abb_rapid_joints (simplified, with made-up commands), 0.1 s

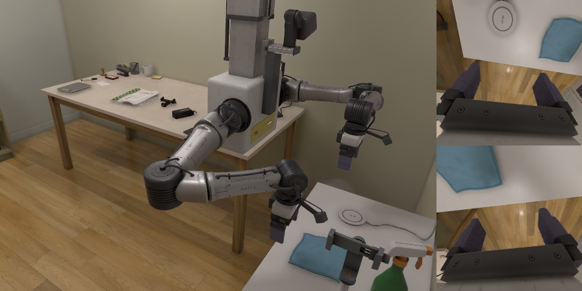R joints 46 83 -45 127 90 -92 40, 364 -403 206, -1 5 -100, 3 -100 -5, 94. L joints 95 7 -82 97 96 -98 90, 443 -73 298, 0 0 -100, 0 -100 0, 94. Torso joints 358. Base. Camera 597 -1125 840, -48 75 -46, 84 55 2
T_ROB_R: MoveAbsJ [46.4,83.5,-44.9,126.9,90.2,-92.5,39.9], v10, fine, tool0;
T_ROB_R: g_MoveTo 94.0;
T_ROB_L: MoveAbsJ [94.8,7.0,-81.7,96.6,95.8,-98.3,90.4], v10, fine, tool0;
T_ROB_L: g_MoveTo 94.0;
Set_torso [357.7];
Set_base [0.0,0.0,0.0];

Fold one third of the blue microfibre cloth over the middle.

T_ROB_R: MoveAbsJ [50.3,77.0,-48.9,125.6,85.9,-95.9,41.6], v300, fine, tool0;
